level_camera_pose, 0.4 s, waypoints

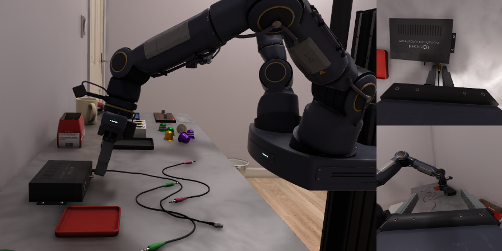R -14 -16 1087, -27 7 -96, -96 -1 27, 110. L -170 234 710, -23 96 -16, -13 13 98, 14. Camera 1058, 1 18 98, 100 -6 0
R497496522473507404404499527110 L457558427477596484487513598014

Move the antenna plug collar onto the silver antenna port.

R496496522473507404404499527110 L457559428485563424491576564014
